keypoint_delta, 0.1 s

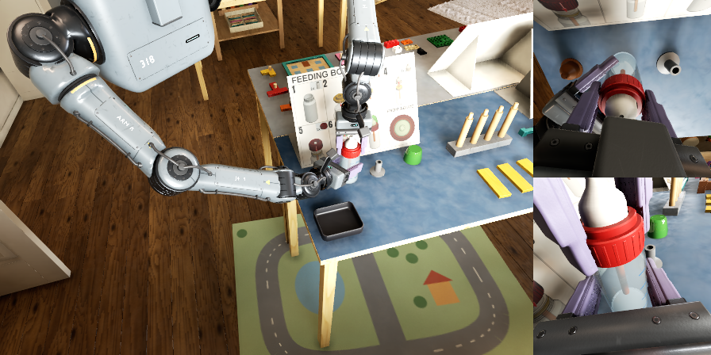R 186 765 783, 71 26 65, 67 0 -74, 58. L 184 707 782, 1 100 0, 100 -1 -7, 58. Base. Camera 1592, -7 72 70, 100 9 0

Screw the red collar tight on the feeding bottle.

R502500501501500497494500508 L500501501485501483509499513 B500500500
